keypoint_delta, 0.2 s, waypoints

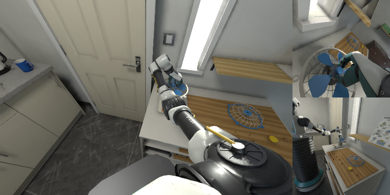R 212 522 600, 0 100 0, 100 0 -3, 30, tips 14 24 124, 24 69 125, 7 69 125, -10 40 64, -21 39 58. Base. Head -26 47. Camera 705, 0 74 67, 100 -1 0

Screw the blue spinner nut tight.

R500500500497500488504500511t500500500i500500500m500501500r500500501l500500501 B500500500
